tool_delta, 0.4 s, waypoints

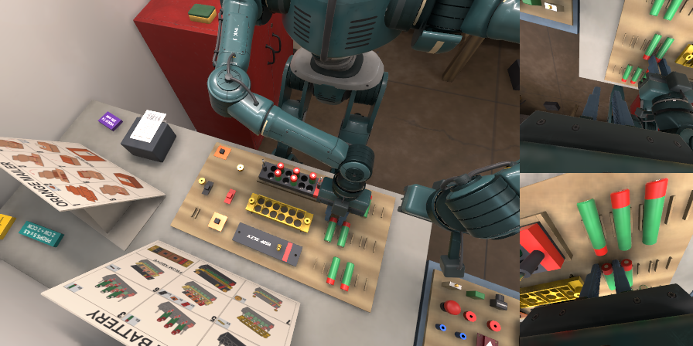R 120 673 186, -11 96 -27, 92 0 -39, 23. L 257 519 153, 11 96 27, -92 0 39, 23. Base. Camera 701, -10 89 44, 99 11 0

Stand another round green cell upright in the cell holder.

R500500502500500500477 B500500500
